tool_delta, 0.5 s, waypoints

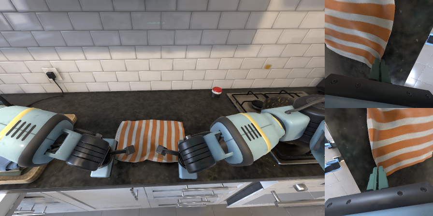R 74 471 209, -3 94 33, 1 -33 94, 2. L -190 470 213, -6 94 33, -2 33 -94, 2. Base. Head 0 42. Camera 1410, 0 67 74, 100 0 0

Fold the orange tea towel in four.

R501497501504500499517 L500503500496500500517
